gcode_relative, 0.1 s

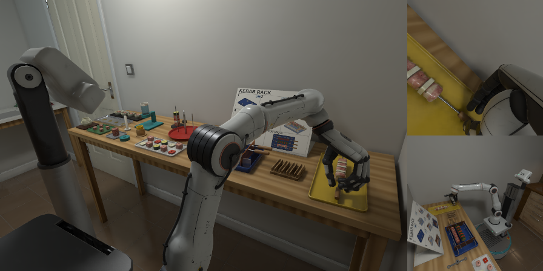R 551 -314 51, -14 0 -99, 1 -100 -1, 20, tips 21 40 176, 30 79 178, 6 84 178, -16 65 163, -29 59 138. Base. Camera -237 -270 529, 79 49 -38, 50 -86 -7

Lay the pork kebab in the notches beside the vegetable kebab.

G91 G1 X0.2 Y0.2 Z-2.4 A0.0 B0.0 C0.0 S20.7
